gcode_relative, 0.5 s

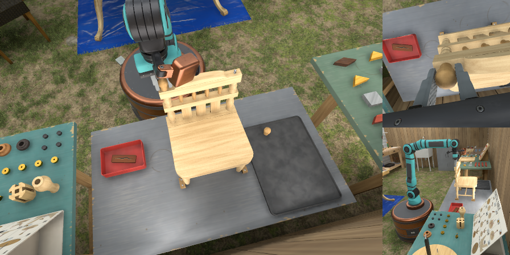R 265 -593 428, 0 0 -100, 89 45 0, 29. Base. Camera 460 -1000 970, -13 45 -88, 98 18 -6

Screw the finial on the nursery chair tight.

G91 G1 X0.0 Y-0.4 Z-0.1 A0.0 B0.0 C-50.6 S0.0
